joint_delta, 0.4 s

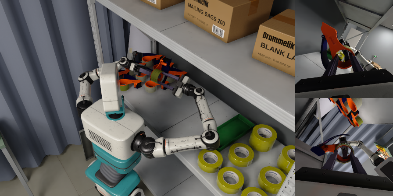R joints 111 56 -97 101 5 45 -114, 451 -31 282, 0 100 0, -82 0 -57, 51. L joints 85 50 -63 102 -25 44 -20, 451 7 281, 0 -100 0, -82 0 58, 44. Torso joints 389. Base. Camera -643 -811 1301, 58 48 -66, 61 -79 -3

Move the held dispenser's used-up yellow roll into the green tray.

R516519480490511523489517 L500506503493502508499514 B500500500
